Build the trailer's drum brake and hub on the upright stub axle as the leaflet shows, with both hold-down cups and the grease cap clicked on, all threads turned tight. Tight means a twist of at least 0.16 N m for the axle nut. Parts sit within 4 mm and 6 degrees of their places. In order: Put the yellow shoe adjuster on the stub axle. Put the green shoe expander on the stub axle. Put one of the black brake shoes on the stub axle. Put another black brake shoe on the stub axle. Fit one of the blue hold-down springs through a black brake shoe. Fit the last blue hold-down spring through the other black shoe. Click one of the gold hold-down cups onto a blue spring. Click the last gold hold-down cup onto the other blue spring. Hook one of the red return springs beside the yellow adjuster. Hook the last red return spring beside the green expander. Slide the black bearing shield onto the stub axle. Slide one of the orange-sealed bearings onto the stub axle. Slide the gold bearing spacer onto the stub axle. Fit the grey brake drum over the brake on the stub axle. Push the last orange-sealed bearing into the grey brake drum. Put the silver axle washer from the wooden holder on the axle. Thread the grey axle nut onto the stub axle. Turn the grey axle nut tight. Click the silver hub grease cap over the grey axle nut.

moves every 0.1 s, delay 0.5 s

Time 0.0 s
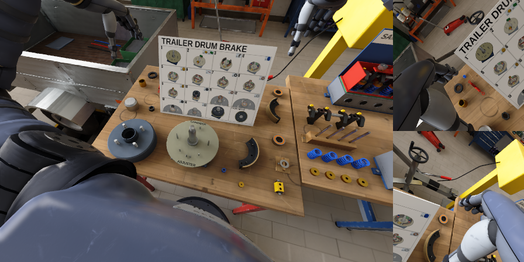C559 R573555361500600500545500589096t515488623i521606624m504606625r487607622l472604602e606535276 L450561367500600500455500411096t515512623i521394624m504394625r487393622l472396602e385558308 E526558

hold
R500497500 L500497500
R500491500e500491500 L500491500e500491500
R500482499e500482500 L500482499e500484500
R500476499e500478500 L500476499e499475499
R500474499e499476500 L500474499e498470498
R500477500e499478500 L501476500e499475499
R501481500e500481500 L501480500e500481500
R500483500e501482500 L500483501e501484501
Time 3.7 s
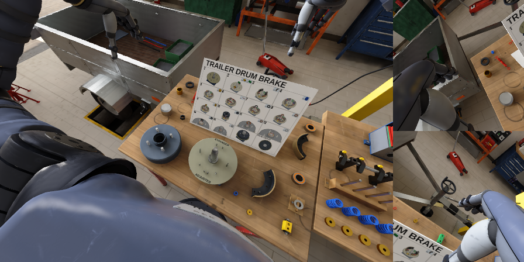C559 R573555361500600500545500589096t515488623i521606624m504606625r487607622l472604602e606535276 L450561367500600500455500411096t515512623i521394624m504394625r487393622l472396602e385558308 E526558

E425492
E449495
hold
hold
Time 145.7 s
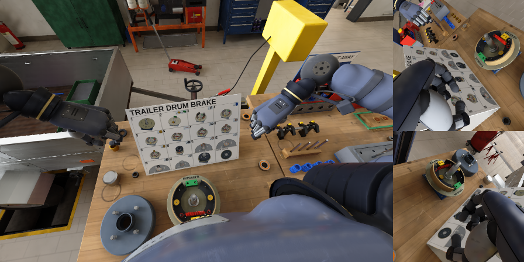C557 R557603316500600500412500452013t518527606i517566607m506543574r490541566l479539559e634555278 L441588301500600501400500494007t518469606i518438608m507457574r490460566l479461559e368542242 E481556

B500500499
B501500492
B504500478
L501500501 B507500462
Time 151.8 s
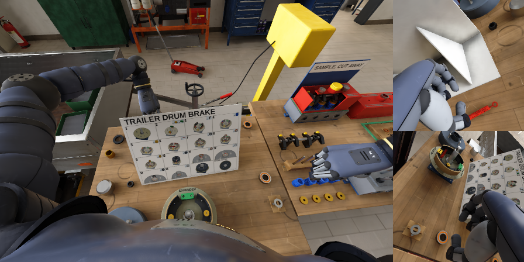C557 R589603280500600500400500499013t518527606i517566607m506543574r490541566l479539559e639555210 L451632355500600500468500595009t518471606i518436608m507457574r490460566l479461559e406561319 E509556

L500521500
L500511500
hold
L500500500
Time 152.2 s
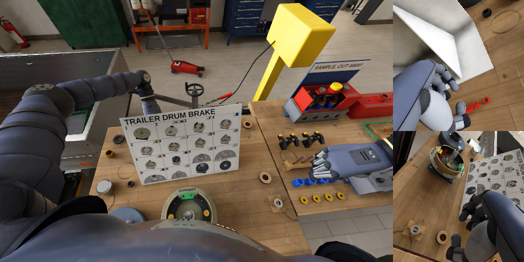C557 R589603280500600500400500499013t518527606i517566607m506543574r490541566l479539559e639555210 L451647355500600500468500595009t518471606i518436608m507457574r490460566l479461559e409568319 E509556

hold
L499501500
L499505500
L498510501
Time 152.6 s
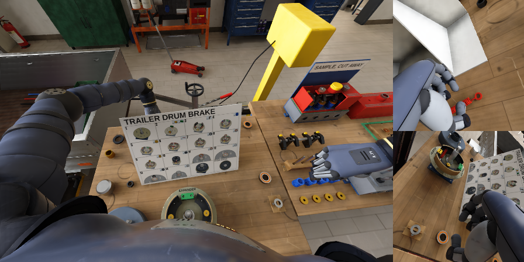C557 R589603280500600500400500499013t518527606i517566607m506543574r490541566l479539559e639555210 L451654355500600500468500595009t518471606i518436608m507457574r490460566l479461559e412572320 E509556

L499513501
L500513500t499496500i500504500
L500511500t499495500i500505500
L500508500
Li500505500
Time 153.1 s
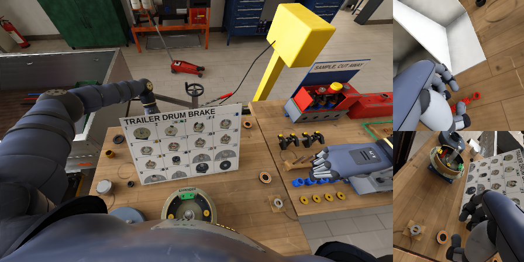C557 R589602280500600500400500499013t518527606i517566607m506543574r490541566l479539559e639555210 L451656355500600500468500595009t518471606i518436608m507457574r490460566l479461559e413573320 E509556

Li500505500
L499501500t500499500
Lt501500499i501501499r500500499
Lt501496497i501503497m500500497r500500497l500499498
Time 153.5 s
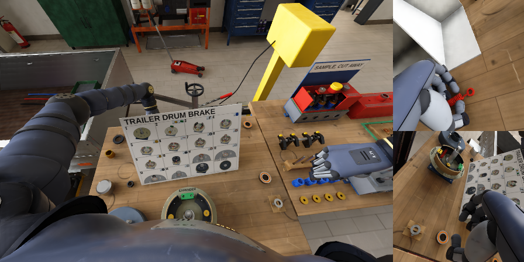C557 R589602280500600500400500499013t518527606i517566607m506543574r490541566l479539559e639555210 L451661356500600500468500595004t517467606i518439608m507457574r490460566l479461559e415576320 E509556

Lt501493496i501506496l501500497
Lm500500497r500500497
Lt501493497i501507497m500500497r500500497l501499498
L500499500m500500497r500500497l501500498
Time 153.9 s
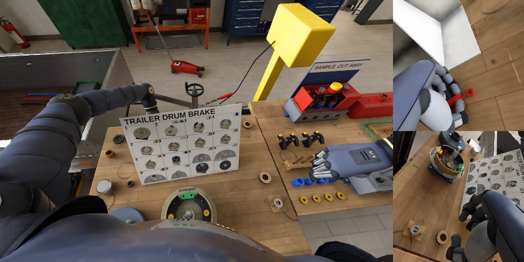C556 R589603280500600500400500499013t518527606i517566607m506543574r490541566l479539559e639555210 L451661356500600500468500595002t517466606i518443608m507457574r490460566l479461559e415577320 E509556

L500496500t501493497m500500497r500500497l500500498
L500491500t501492497i501507497m500500497r500500497l500500498
L500484500
L500477500m500500497r500499497l500499498e491485500
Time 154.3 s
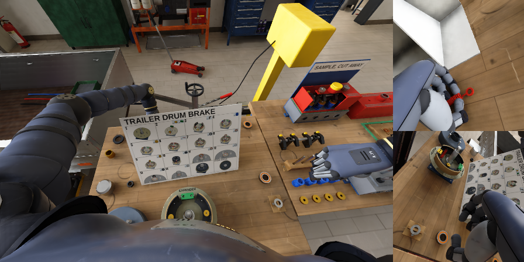C557 R589603280500600500400500499013t518527606i517566607m506543574r490541566l479539559e639555210 L451661356500600500468500595000t517465605i519443606m507456571r490460563l479461557e416577320 E509556

L500469500
L500464500
L500462500i502508496m500499498r500499499l500499499
L500461500
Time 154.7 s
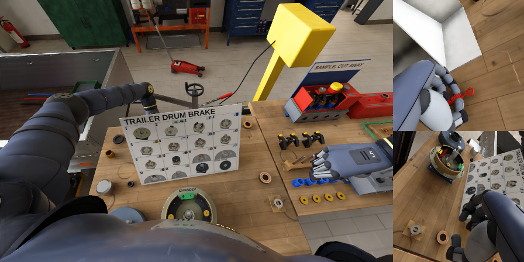C557 R589603280500600500400500499013t518527606i517566607m506543574r490541566l479539559e639555210 L451659355500600500468500595000t518465605i519444607m507456567r490460559l479460554e414576319 E509556

L500460500e491480499
L500460500r499499499l500499499e493479500
L500461500
L500461499
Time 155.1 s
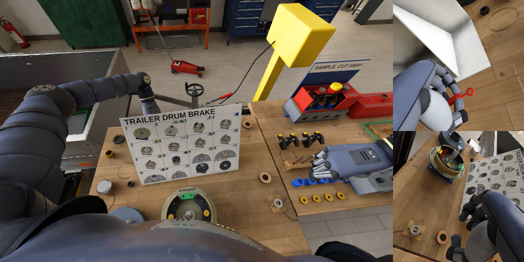C557 R589603280500600500400500499013t518527606i517566607m506543574r490541566l479539559e639555210 L451645356500600500468500595000t518464605i519443607m507456565r490459557l479460552e410569319 E509556

L500461499
L500461500
L500461500e498482500
L500460500e499482500
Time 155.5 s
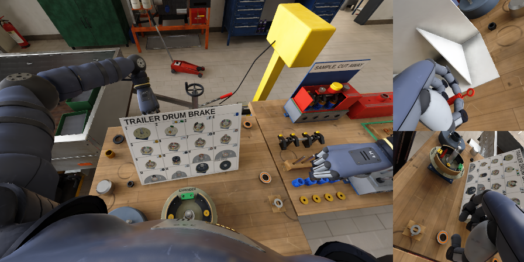C557 R589602280500600500400500499013t518527606i517566607m506543574r490541566l479539559e639555210 L451627356500600500468500595000t517464605i520444608m507455563r490458556l478458551e405560318 E509556

L500460500e500483500
L500461500e500483499
L500462500
L500464500
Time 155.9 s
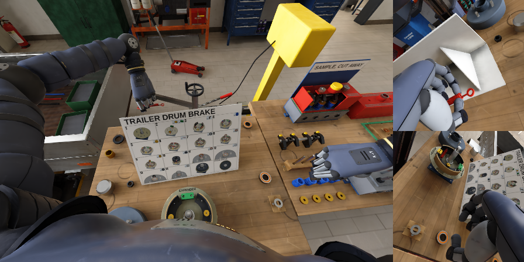C557 R589602280500600500400500499013t518527606i517566607m506543574r490541566l479539559e639555210 L451610355500600500468500595000t517464605i520444608m507455563r490458556l478458551e403554317 E509556

L500471500
L500479500e503488501
L500490500e501490499
hold
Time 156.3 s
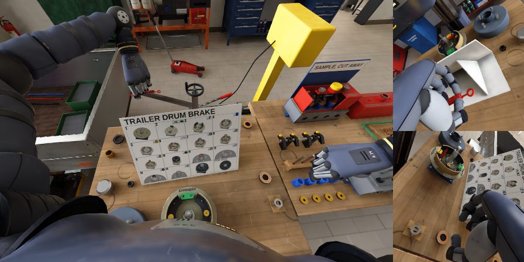C557 R589603280500600500400500499013t518527606i517566607m506543574r490541566l479539559e639555210 L451592355500600500468500595000t517464605i520444608m507455563r490458556l478458551e402546317 E509556

hold
hold
B495500508
B487500522
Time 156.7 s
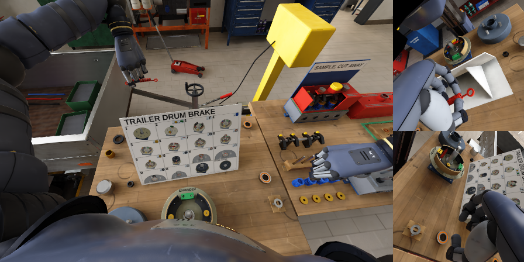C557 R589603280500600500400500499013t518527606i517566607m506543574r490541566l479539559e639555210 L451581355500600500468500595000t517464605i520444608m507455563r490458556l478458551e403541317 E509556

B477499538
R497498497 L497498495 B469499552
L496498495 B463498561
B459498568
L499499499 B458497570
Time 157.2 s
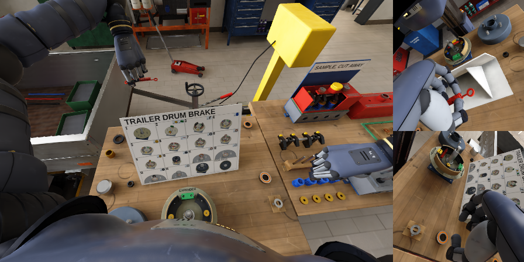C557 R589603280500600500400500499013t518527606i517566607m506543574r490541566l479539559e639555210 L451581355500600500468500595000t517464605i520444608m507455563r490458556l478458551e403540316 E509556

Lt502493497r500499500 B458497570
B461497565
L501500500 B465498556
B472499545
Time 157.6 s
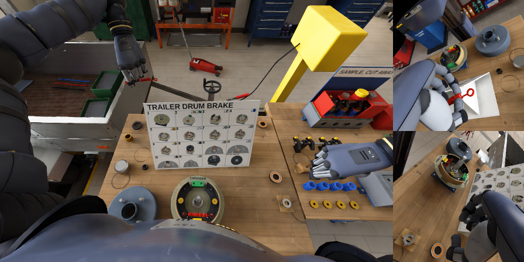C557 R589603280500600500400500499013t518527606i517566607m506543574r490541566l479539559e639555210 L451581355500600500468500595000t517464605i520444608m507455563r490458556l478458551e403540317 E509556

L503501502 B480499531
B490499518
L503501503
R502501502 L503501504
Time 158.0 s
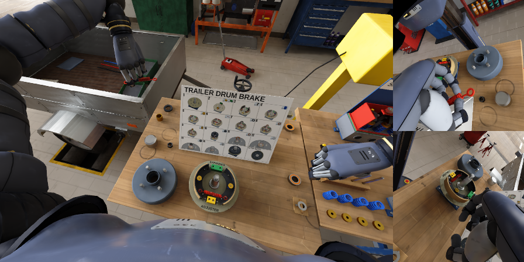C556 R589603281500600500400500499013t518527606i517566607m506543574r490541566l479539559e639555211 L450581355500600500468500595000t518465606i520444608m507455563r490457556l478458551e403540317 E509556

hold
hold
hold
L499499498
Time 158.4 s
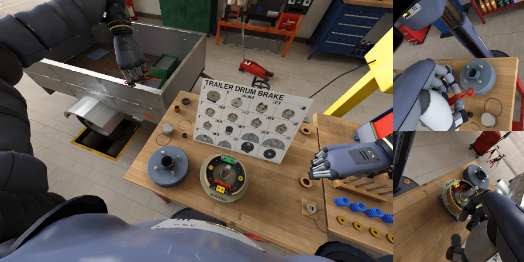C556 R589602281500600500400500499013t518527606i517566607m506543574r490541566l479539559e639555212 L450581356500600500468500595000t518465606i520444608m507455563r490457556l478458551e403540318 E509556

hold
hold
hold
hold
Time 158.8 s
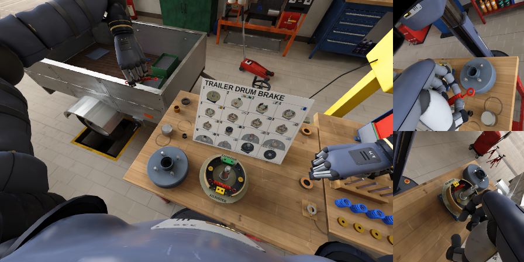C557 R589603280500600500400500499013t518527606i517566607m506543574r490541566l479539559e639555210 L451581355500600500468500595000t518465606i520444608m507455563r490457556l478458551e403540317 E509556

B500500500 E491500
E470500
E446500
E435500
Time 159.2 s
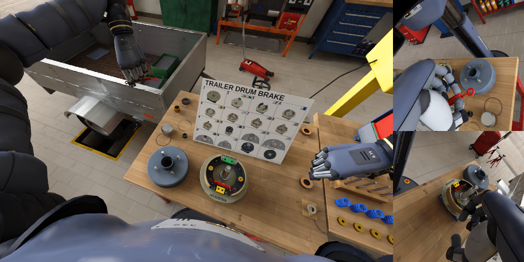C557 R589603280500600500400500499013t518527606i517566607m506543574r490541566l479539559e639555210 L451581355500600500468500595000t518465606i520444608m507455563r490457556l478458551e403540317 E509556

E447500
hold
hold
hold
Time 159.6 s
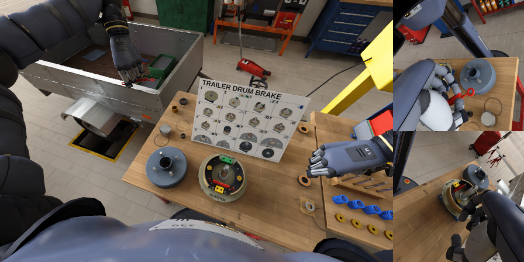C556 R587603284500600500400500495013t518527606i517566607m506543574r490541566l479539559e640555216 L446581353500600500464500593000t518465606i520444608m507455563r490457556l478458551e400540313 E507556

hold
hold
hold
L500499500
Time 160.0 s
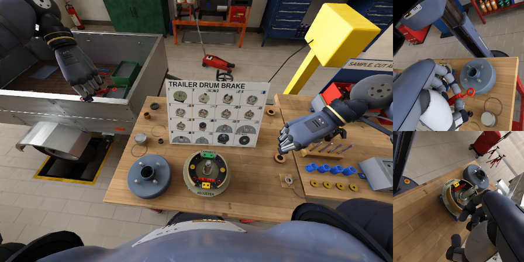C557 R573603302500600500404500472013t518527606i517566607m506543574r490541566l479539559e640555248 L420581337500600500443500582000t518465606i520444608m507455563r490457556l478458551e384540287 E494556

L500495500
L501490499500499500500
L503487498500493500500
L507487497500486499500
L517494493500479499500
L529504489500473499500t502493497i500508495e485502480
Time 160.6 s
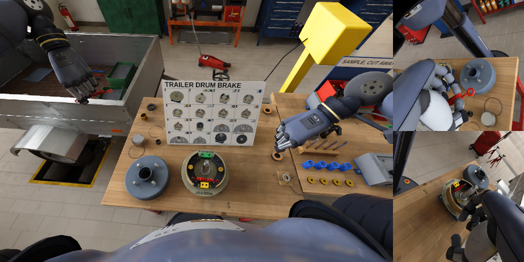C557 R572603303500600500404500471013t518527606i517566607m506543574r490541566l479539559e640555250 L418581336500600500442500582000t518465606i520444608m507455563r490457556l478458551e384540285 E493556

L537515486501470498500e483505477
L542521486502470497500e483507475
L545524487502470497500
L546524490503470497500
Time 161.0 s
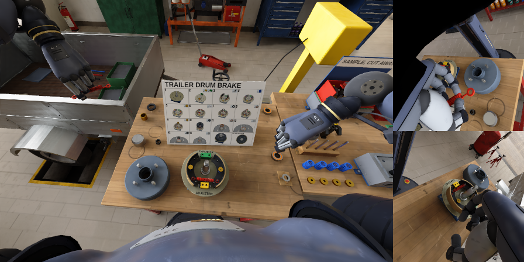C557 R572603303500600500404500471013t518527606i517566607m506543574r490541566l479539559e640555250 L420576335500600500434500575000t518465606i520444608m507455563r490457556l478458551e382538284 E493556

L548522493504469496500
L548518496505469496500e497498494
L545510498506472496500e502490501
L542504500506474497500e507482508
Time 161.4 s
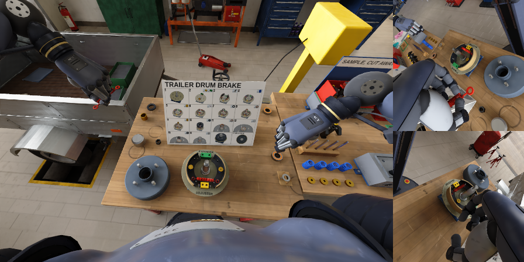C557 R572603303500600500404500471013t518527606i517566607m506543574r490541566l479539559e640555250 L435581330502600502409501541000t519465606i519444607m507455563r490457556l478458551e376540275 E493556

L539501500505476497500e512479514
L537498498504478497500e515480518
L535496497504480498500e517490523
L537494495503478498500e523503532
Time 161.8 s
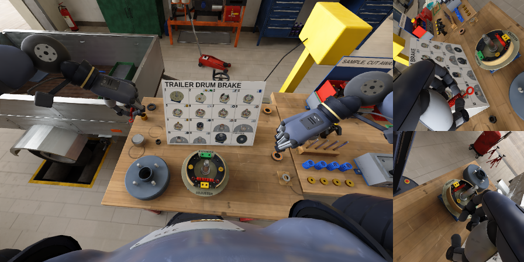C557 R572602303500600500404500471013t518527606i517566607m506543574r490541566l479539559e640555250 L456590327504600508400504495000t519465606i519444607m507455563r490457556l478458551e373542270 E493556

L543490493502475497500e533513543
L548487491501473496500
L550488486500472494500
L548496482499472494500
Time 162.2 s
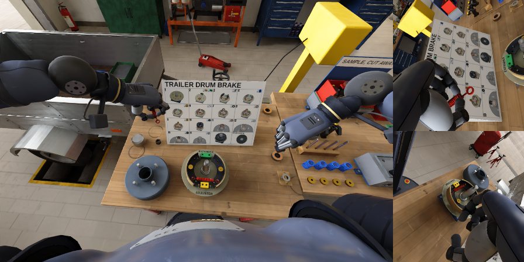C557 R572602303500600500404500471013t518527606i517566607m506543574r490541566l479539559e640555250 L473591327503599516409509460000t519465606i519444607m507455563r490457556l478458551e378533276 E493556

L544511480498474494500
L537526482498477495500e570512531
L527538486498481496500e561522521
L519546489499484496500e548531514
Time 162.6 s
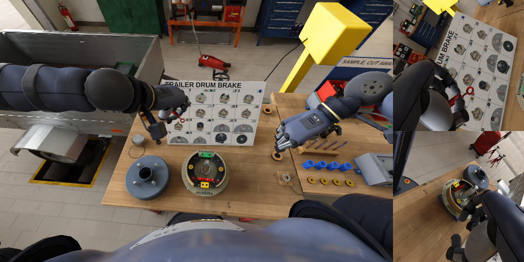C557 R572602303500600500404500471013t518527606i517566607m506543574r490541566l479539559e640555250 L491587324500598519429513431000t519465606i519444607m507455563r490457556l478458551e393535293 E493556

L513550492500488497500e536534509
Re501497500 L509551494500490498500e528536504
L506552496500492499500e521544500
L504552497500493499500e511553496
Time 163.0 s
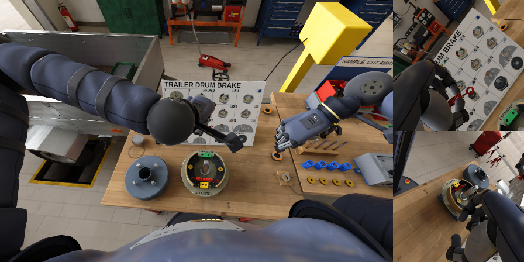C557 R572603303500600500404500471013t518527606i517566607m506543574r490541566l479539559e640555250 L510591316501599517461516409000t519465606i519444607m507455563r490457556l478458551e423536310 E493556

L502549498501494499500e504557491
L500543498501496500500e500549489
L500532499500497500500e497538489
L500519500e496525491
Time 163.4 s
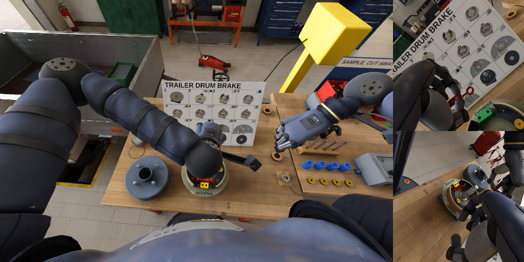C557 R572603303500600500404500471013t518527606i517566607m506543574r490541566l479539559e640554250 L517613312502599516481517403000t519465606i519444607m507455563r490457556l478458551e440551314 E493556

L500508500
Lt500493497
hold
hold
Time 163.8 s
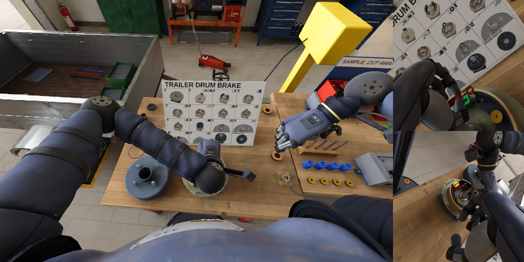C557 R572603303500600500404500471013t518527606i517566607m506543574r490541566l479539559e640554250 L518634311502598517489517402000t519465606i519444607m507455563r490457556l478458551e443574311 E493556

L499500500500503503500
L500501501501506505500
L500503501
L500505500500501501500
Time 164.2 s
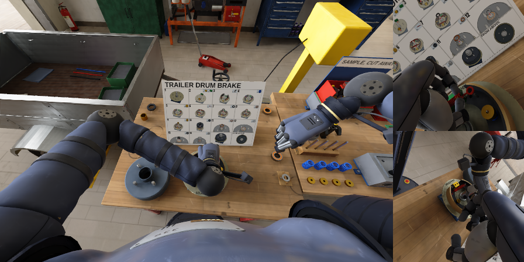C557 R572603303500600500404500471013t518527606i517566607m506543574r490541566l479539559e640554250 L518640311501599517491517402000t519465606i519444607m507455563r490457556l478458551e442581309 E493556

L499507500
L499508500
L499508500
L500507500
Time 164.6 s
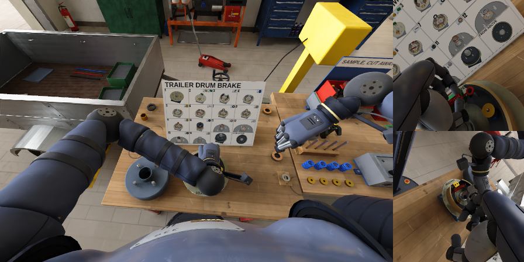C557 R572603303500600500404500471013t518527606i517566607m506543574r490541566l479539559e640554250 L518640311499598518486517403000t519465606i519444607m507455563r490457556l478458551e443579310 E493556

L500504500
hold
hold
Lt499495498i501506496
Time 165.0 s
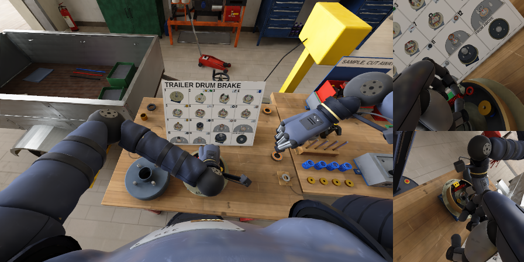C557 R572603303500600500404500471013t518527606i517566607m506543574r490541566l479539559e640554250 L518642311498598518485517403000t519465606i519444607m507455563r490457556l478458551e443581309 E493556

Lt500498499i501502499
Lt500501500i500499500
Lt501502500i500498500
Lt500504501i499497500
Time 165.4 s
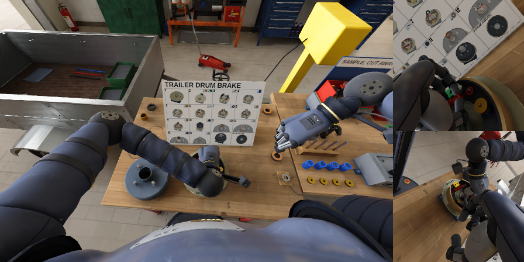C557 R572603303500600500404500471013t518527606i517566607m506543574r490541566l479539559e640554250 L518644311498598518485517403000t519465606i519444607m507455563r490457556l478458551e443582309 E493556

Lt500503500
hold
Lt500501499
hold
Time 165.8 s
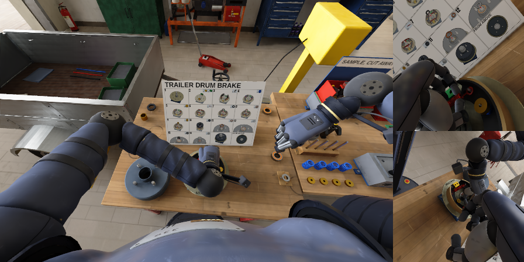C557 R572603303500600500404500471013t518527606i517566607m506543574r490541566l479539559e640554250 L518644311498598518485517403002t519466606i519443608m507455563r490457556l478458551e443582309 E493556

hold
L500499500
L500495500
L500489500
L499479500t499499500e499487505
L499468501t499504501i499494500m500501502r500501502l500501501e499482507
L498458502499498499500t497513501i498486500m500501506l501502503e497479507
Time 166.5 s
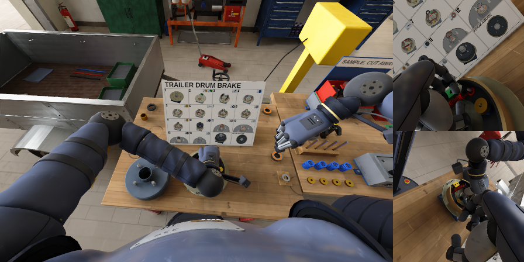C557 R572603303500600500404500471013t518527606i517566607m506543574r490541566l479539559e640554250 L518644311498598518485517403007t519470606i518440608m507455563r490457556l478458551e443582309 E493556

L496452503499497499500t495523507i497478506r500502506l501502506
L493450506499496499500t495523507m499500506r500501504l500501504
L489452509498495498500t498510505m499500506
L481457516498493497500t500500502r500500502l500500502e476476503
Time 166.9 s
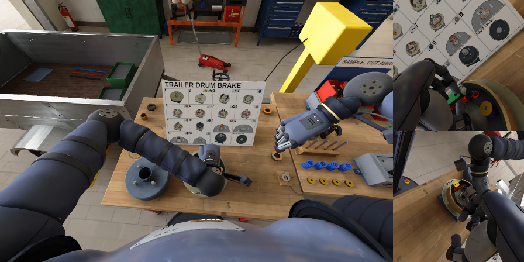C557 R572603303500600500404500471013t518527606i517566607m506543574r490541566l479539559e640554250 L518639311498598518485517403007t519470606i518440608m507455563r490457556l478458551e443579310 E493556

L473466523498492496500t501495500m500500503e467465501
L467481528498491495500r500500502e458473496
L462495531498490495500r500500502l501500502
L459505532498490495500r500500502
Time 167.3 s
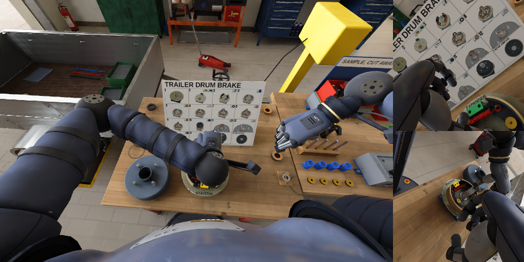C557 R572603303500600500404500471013t518527606i517566607m506543574r490541566l479539559e640554250 L516619313499599517489516402036t515490612i515420613m507457569r490459561l478460556e440570312 E493556

L459510531499491496500r500500502
L459512530499491496500l500501501
L459512530499491495500r500501501
L460512530500491495500
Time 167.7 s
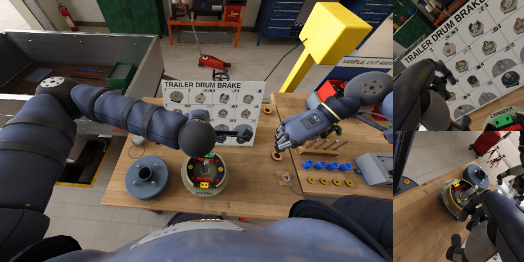C557 R572603303500600500404500471013t518527606i517566607m506543574r490541566l479539559e640554250 L506604322503599513502513401037t515489613i515417614m506457574r490459563l478460558e427558312 E493556

L460513530500491496500
L461513532500492496500
L462513534500492496500
L465514535500492496500
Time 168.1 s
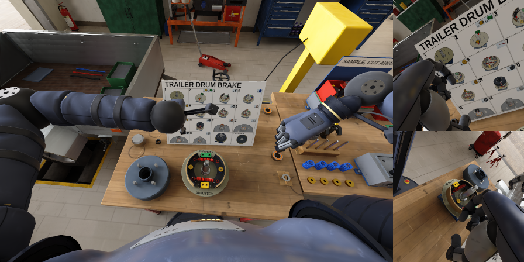C557 R572602303500600500404500471013t518527606i517566607m506543574r490541566l479539559e640554250 L488608336508599511517510402037t515489613i515417614m506457574r490459565l479460559e408560305 E493556

L467514536500492496500e491504491
L469516537501492496500e497503496
L471516539501492496500
L473518540501492496500
